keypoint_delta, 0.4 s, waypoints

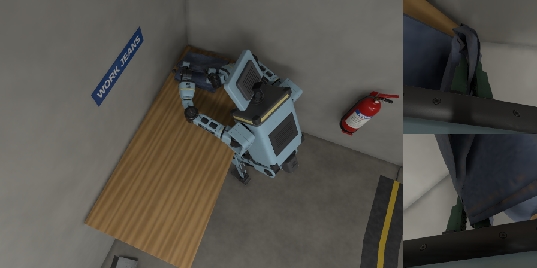R 42 1621 1316, -32 42 85, -20 84 -50, 12. L -129 1621 1368, -15 51 85, 21 -82 53, 10. Base. Camera 2562, 0 90 43, 100 0 0

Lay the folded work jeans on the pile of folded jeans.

R496520492496517491498506494 L495520491497515492498506495 B500500500
